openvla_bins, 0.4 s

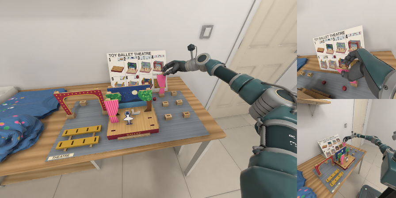R 100 -166 670, -82 48 31, -11 -66 75, 26, tips 15 26 124, 24 68 126, 6 67 126, -10 40 66, -21 39 60. Base. Head -17 40. Camera 499, 0 -77 -64

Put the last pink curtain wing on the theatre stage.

128 141 138 128 128 128 34 128 134 127 127 123 127 128 124 128 128 128 128 128 128 128 128 128 128 128 128
